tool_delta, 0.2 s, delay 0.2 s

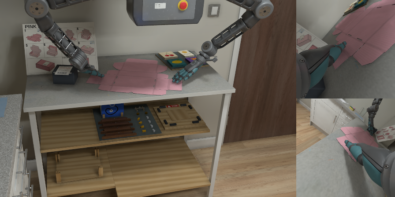R 279 831 1770, 0 100 -1, -95 0 -32, 28, tips 56 104 74, 26 141 100, 4 153 102, -18 145 97. L -285 831 1690, 0 100 0, -34 0 -94, 28, tips 56 -104 74, 26 -141 100, 4 -153 102, -18 -145 97. Base. Camera 1732, 2 47 88, 100 -4 0

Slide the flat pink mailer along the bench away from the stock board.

R502501521501500500501t500500500i500503497m500501499r500500501 L499501519501500501499t500500500i500498497m500500500r500500500 B500500500
